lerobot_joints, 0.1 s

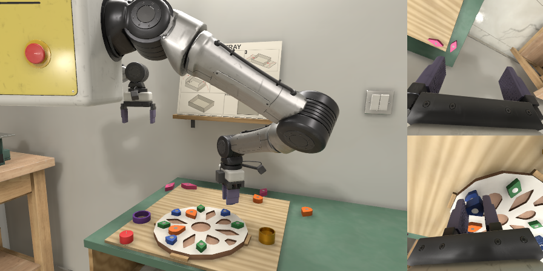R joints -18 61 -16 115 48 -73 -79, 284 -420 936, 1 0 -100, -94 -34 0, 28. L joints 73 7 -82 97 74 -98 88, 442 -76 1166, 0 0 -100, 0 100 0, 94. Torso joints 551. Base. Camera -552 -378 1290, 98 6 -18, 6 -100 1
{"right_j1.pos": -18.4, "right_j2.pos": 61.4, "right_j3.pos": -16.1, "right_j4.pos": 115.5, "right_j5.pos": 47.7, "right_j6.pos": -73.2, "right_j7.pos": -78.6, "right_grip.pos": 29, "left_j1.pos": 73.1, "left_j2.pos": 6.6, "left_j3.pos": -81.9, "left_j4.pos": 96.8, "left_j5.pos": 74.0, "left_j6.pos": -97.7, "left_j7.pos": 88.0, "left_grip.pos": 100, "t1.pos": 550.8, "forward.pos": 0.0, "left.pos": 0.0, "turn_left.pos": 0.0}

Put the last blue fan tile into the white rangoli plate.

{"right_j1.pos": -29.4, "right_j2.pos": 67.2, "right_j3.pos": -14.8, "right_j4.pos": 120.5, "right_j5.pos": 45.6, "right_j6.pos": -65.8, "right_j7.pos": -82.1, "right_grip.pos": 0, "left_j1.pos": 73.1, "left_j2.pos": 6.6, "left_j3.pos": -82.0, "left_j4.pos": 96.8, "left_j5.pos": 73.9, "left_j6.pos": -97.7, "left_j7.pos": 87.9, "left_grip.pos": 100, "t1.pos": 550.7, "forward.pos": 0.0, "left.pos": 0.0, "turn_left.pos": 0.0}
